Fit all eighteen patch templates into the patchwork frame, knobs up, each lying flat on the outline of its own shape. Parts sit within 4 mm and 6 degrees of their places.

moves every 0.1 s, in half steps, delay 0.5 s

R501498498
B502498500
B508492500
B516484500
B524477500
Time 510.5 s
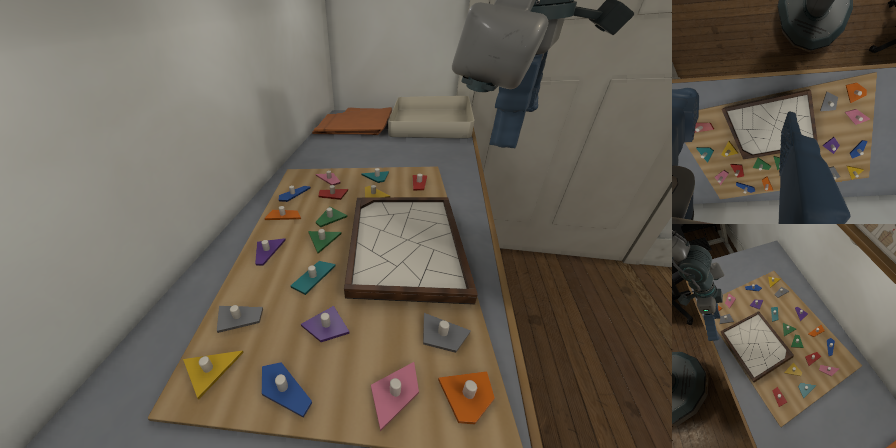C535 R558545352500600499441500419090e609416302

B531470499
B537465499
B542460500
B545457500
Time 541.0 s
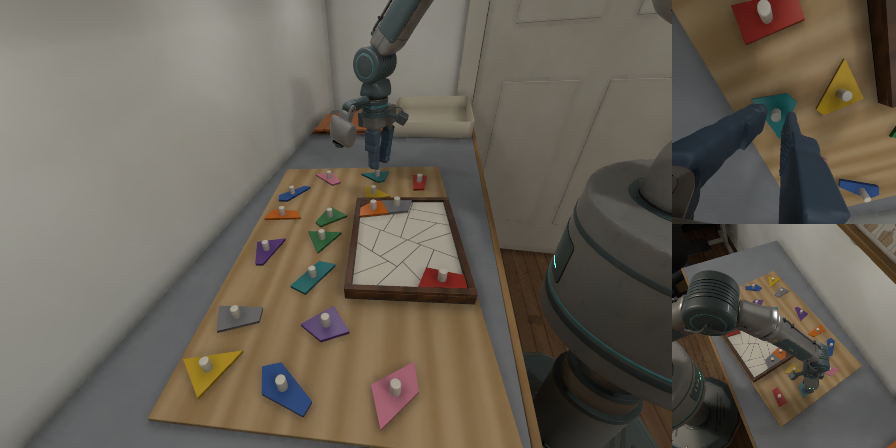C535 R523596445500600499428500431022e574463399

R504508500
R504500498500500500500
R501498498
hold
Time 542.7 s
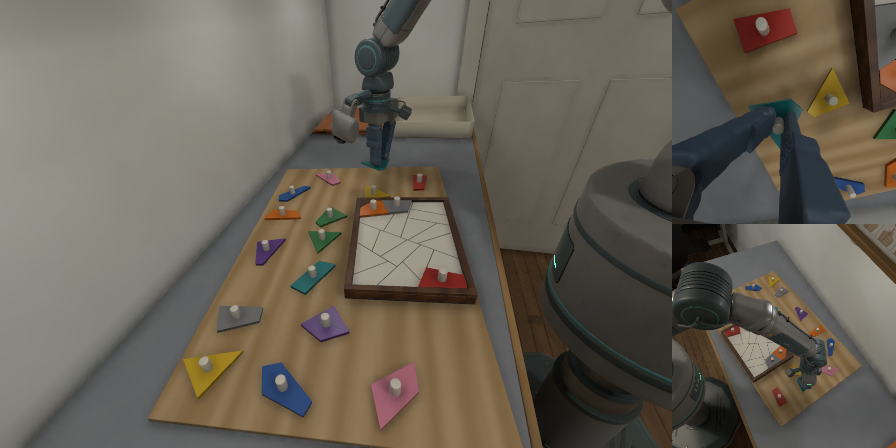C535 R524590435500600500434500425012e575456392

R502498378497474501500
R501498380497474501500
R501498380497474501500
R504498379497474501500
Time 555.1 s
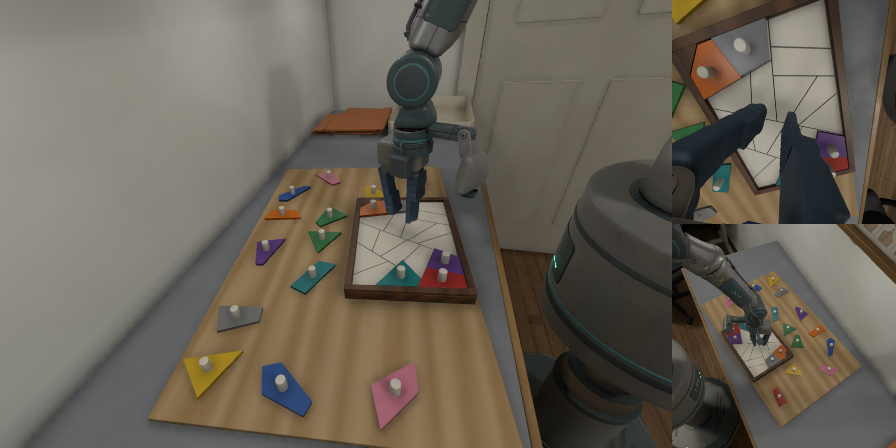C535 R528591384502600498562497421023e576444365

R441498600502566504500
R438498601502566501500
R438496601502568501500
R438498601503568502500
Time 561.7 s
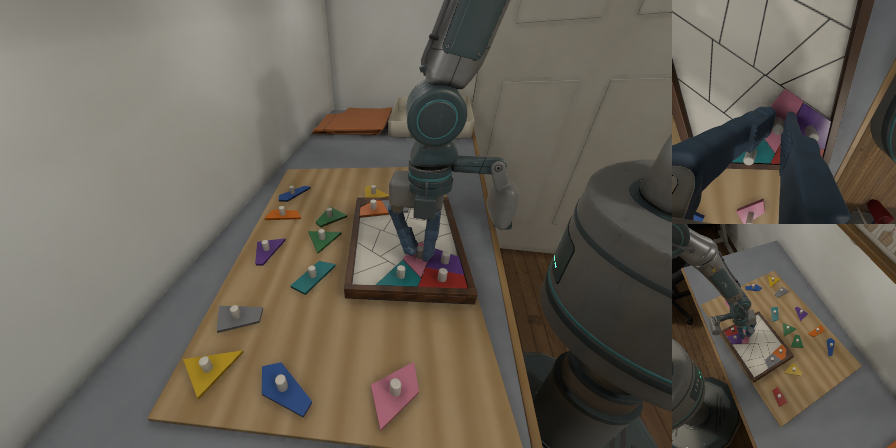C535 R536598355503600498594496465012e571445352

hold
hold
R503486499
R505466499
R502458497500502500500
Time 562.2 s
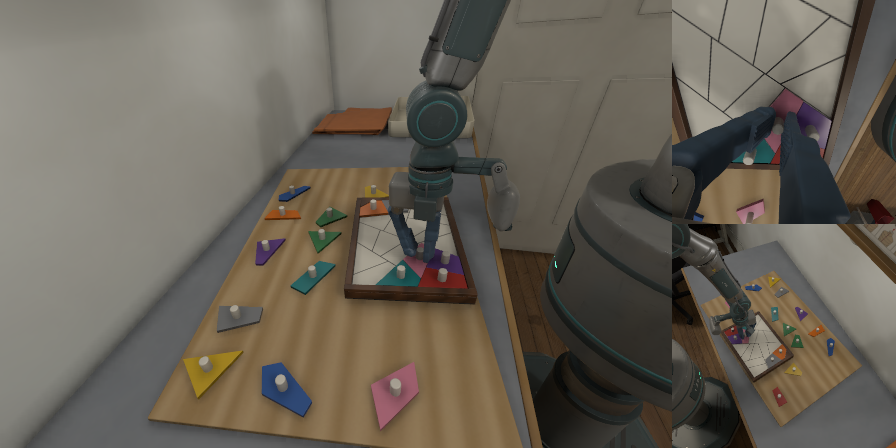C535 R536598355503600498594496465020e571445352

R494466494500506500500
R480480483500514500505
R463490464502528501500
R447496445502540501500
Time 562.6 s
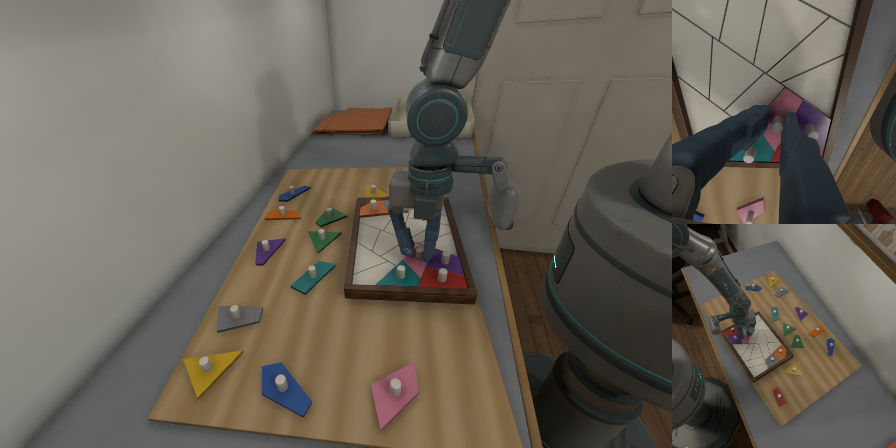C535 R537594355503600498594496465018e574443352

R431498431502552501500
R424498425501558503500
R420498423501558503500
R421498421499560502500
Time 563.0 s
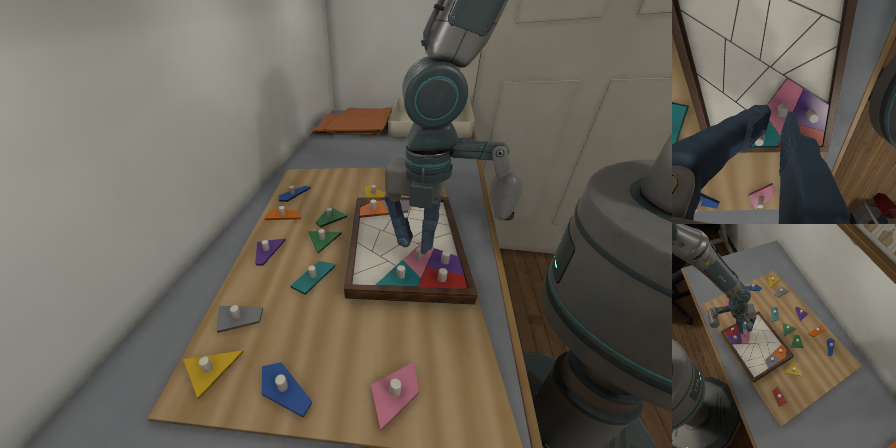C535 R532590351503600499589497454023e576441348

R421498421499560502500
R420496423499560502500
R420496423500560504500
R421498421500560504500
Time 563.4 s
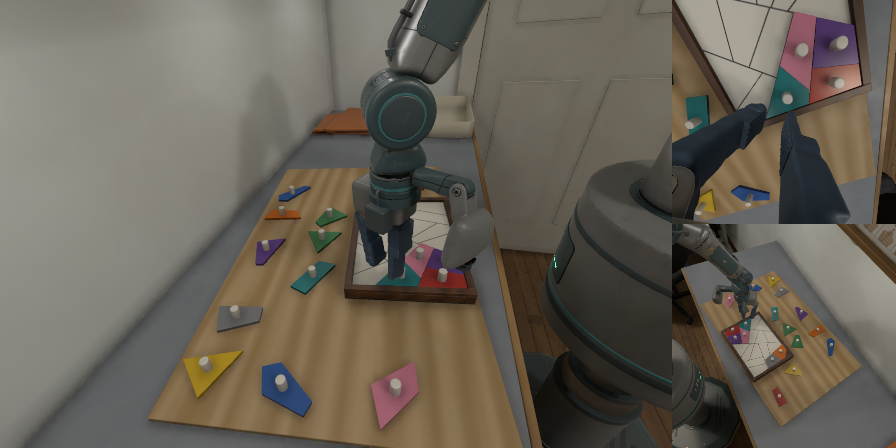C535 R516591335502600500563499422023e569447339

R421498421499558502500
R428502429499554502500
R441514442500544504500
R457520458500532504500
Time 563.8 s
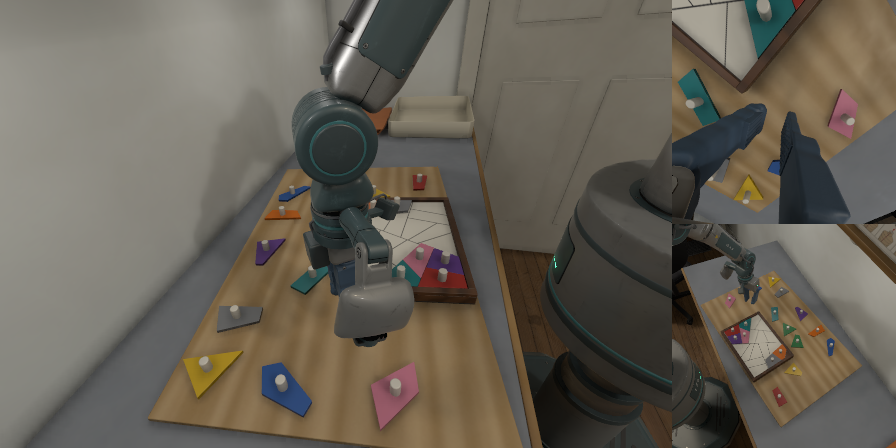C535 R498591318502600500522500402023e561455330

R473520475499520502500
R487514487499510502500
hold
hold
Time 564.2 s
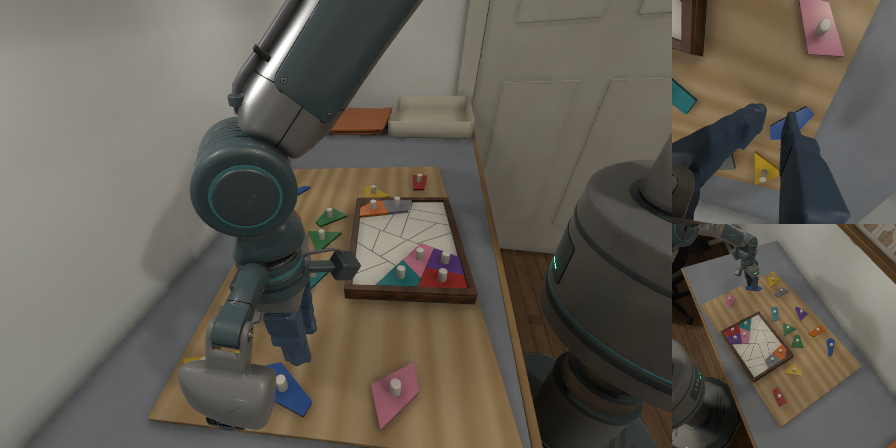C535 R482593302501600501482501402023e553466322

R502496501499500502500
hold
R502508501
R502524501
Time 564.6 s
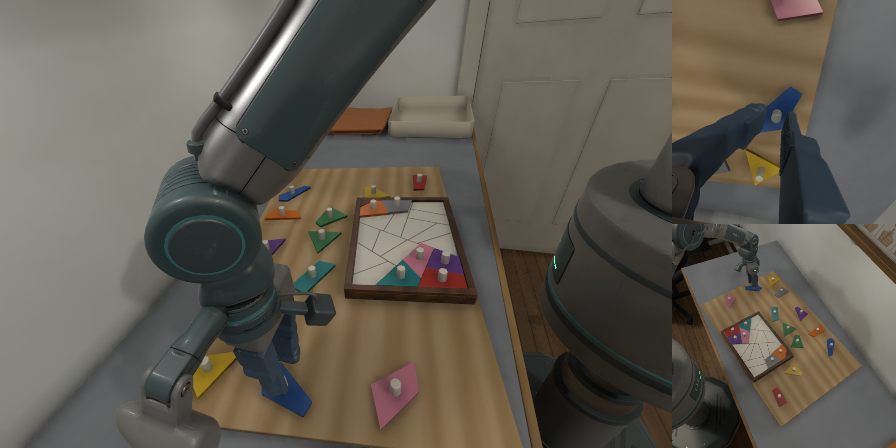C535 R478596298501600501472501404023e550471320

R503532502
R504526505
R504514505500500500485
hold
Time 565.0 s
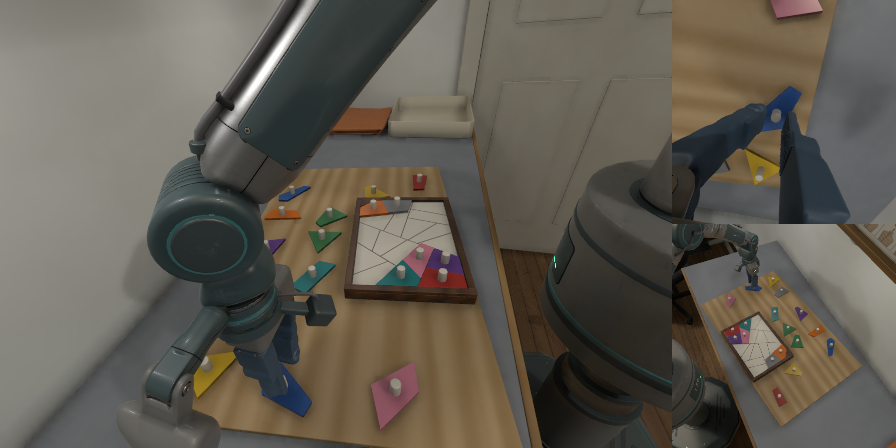C535 R478598298500600501472501404023e550472320

hold
hold
hold
hold
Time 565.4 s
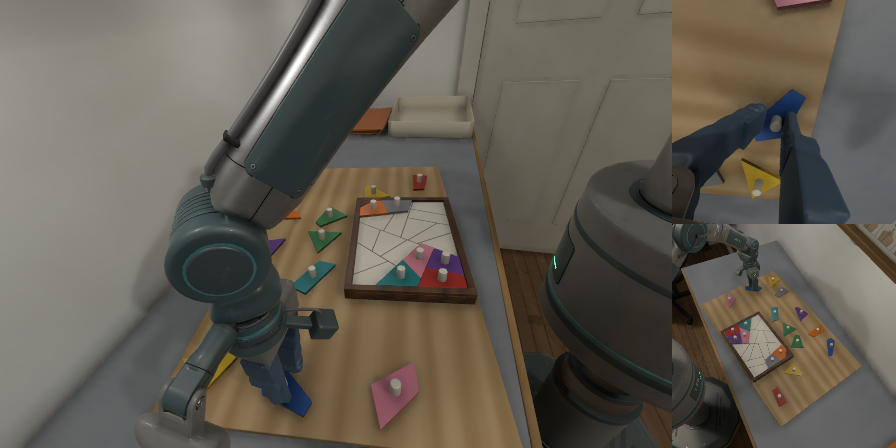C535 R478603299501600501472501404023e548475319

R503488502
R503470502
R507452504499496502500
R512440512500492500500
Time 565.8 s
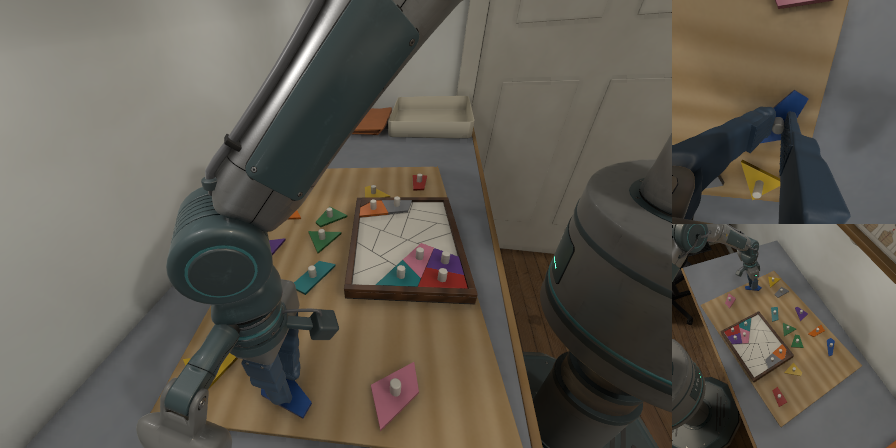C535 R478603299501600501472501404012e548475319

R525446529499480497500
R540464550499464497500
R554480569498450499500
R566490585498440499500
R572496594499434497500
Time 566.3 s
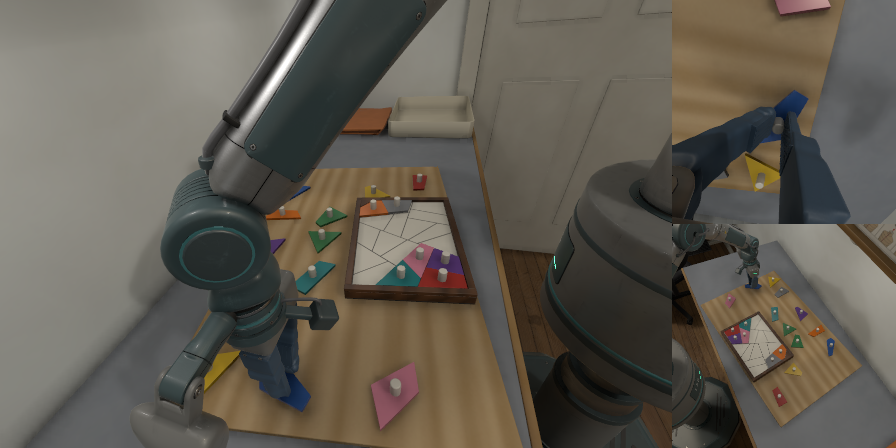C535 R479596300500600500474500403012e551469321

R576498596501432498500
R574498595500430500500
R574498595500430500500
R568498589501436498500
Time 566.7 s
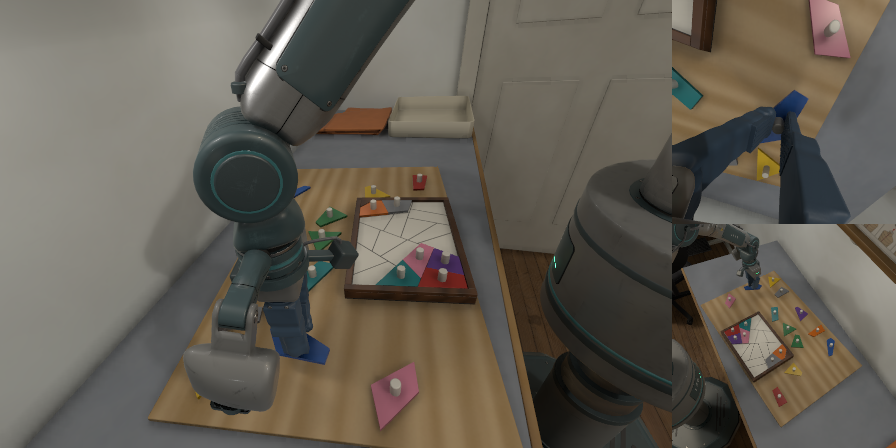C535 R488590312501600499505499400012e558458329

R559498577501444498500
R544500556499458497500
R527504532501476498500
R514514515501488498500
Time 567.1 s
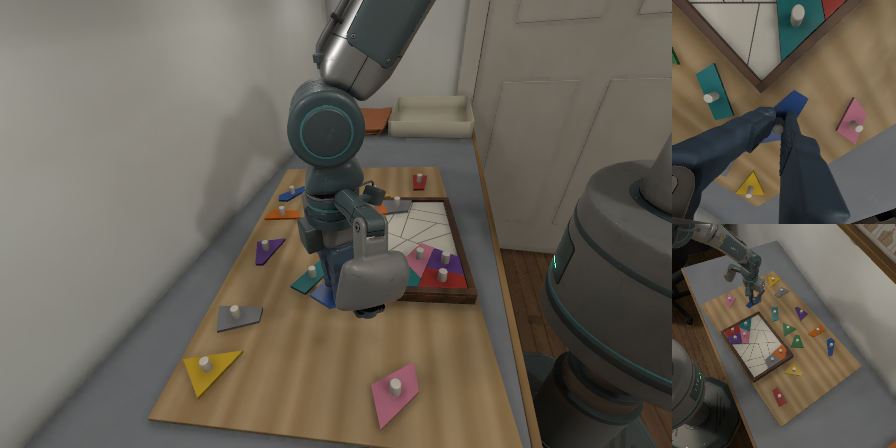C535 R503590333501600498554498416012e565450340

R506530506
R501530503
hold
R503498499
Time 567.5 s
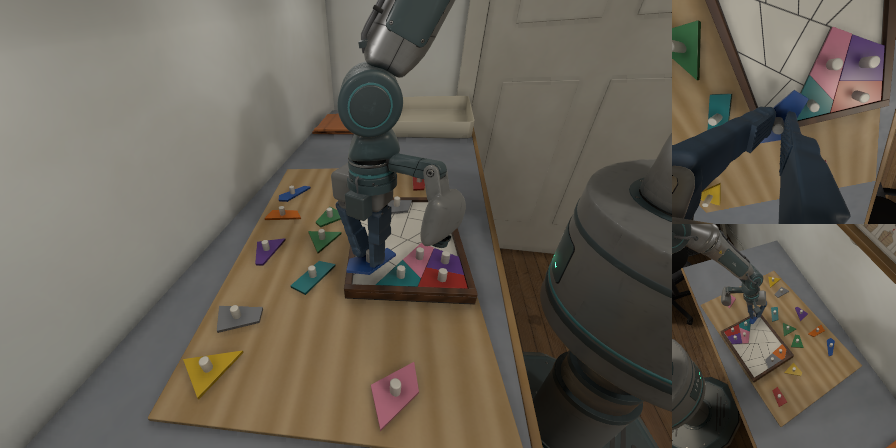C535 R515590348502600497582496442012e568447347

hold
hold
R502506501
R503514499500498500500
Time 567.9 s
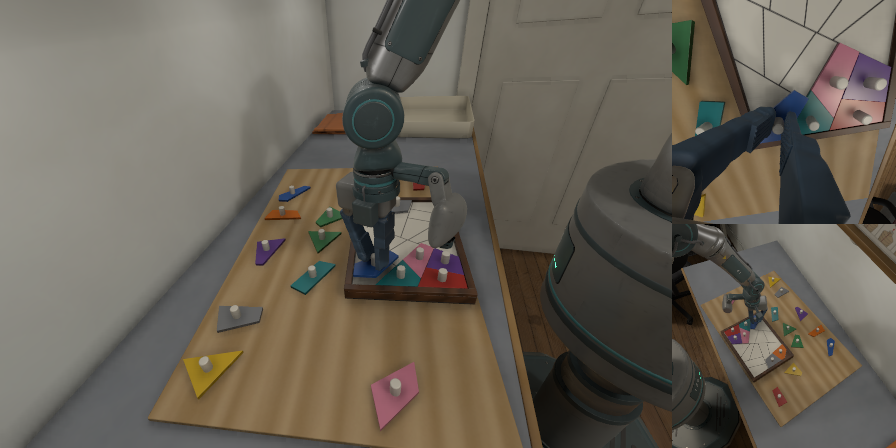C535 R515596349503600498583496444012e565450348

R499512495
R497504489
R499498490
R499498495499500502510
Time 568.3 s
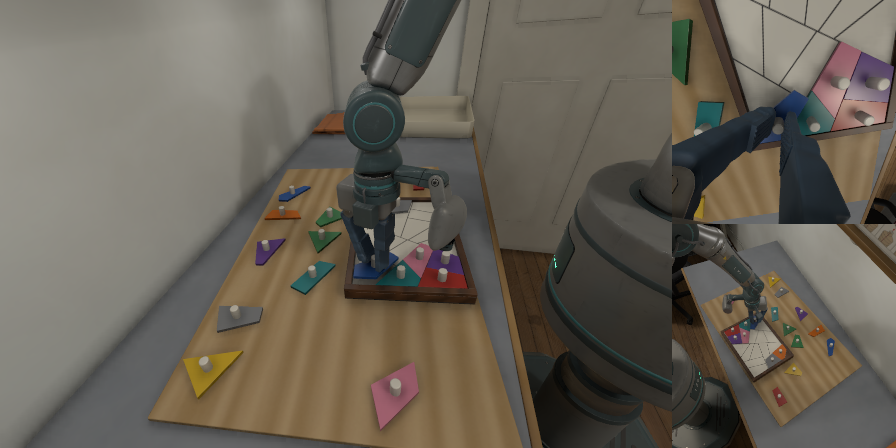C535 R515596348503600498583496444012e565450348

R499498497499500502506
hold
hold
hold
